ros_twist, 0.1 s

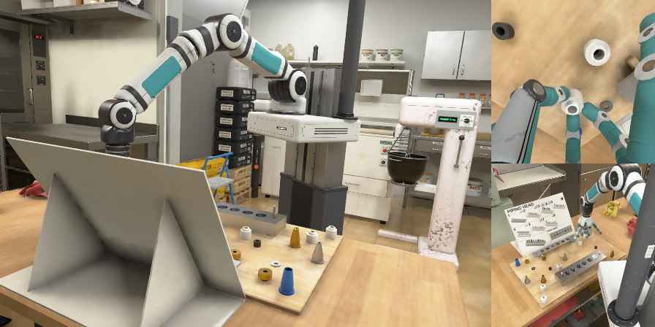R 693 188 48, 0 0 -100, 92 39 0, 23, tips 0 -20 146, 105 -34 136, 11 15 146, -11 16 146, -102 -33 139. Base. Camera 830 1071 361, -48 -85 -19, -87 48 6

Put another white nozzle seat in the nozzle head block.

twist: {linear: {x: -0.182, y: 0.000, z: 0.068}, angular: {x: -0.01, y: -0.01, z: 0.15}}
gripper: {position: 0.008}
thumb: {thumb_x: 0.000, thumb_y: 0.000, thumb_z: 0.000}
index: {index_x: -0.019, index_y: 0.006, index_z: 0.007}
middle: {middle_x: 0.000, middle_y: 0.000, middle_z: 0.000}
ring: {ring_x: 0.000, ring_y: 0.000, ring_z: 0.000}
little: {little_x: 0.000, little_y: 0.000, little_z: 0.000}
cmd_vel: {linear: {x: 0.000, y: 0.000}, angular: {z: 0.00}}
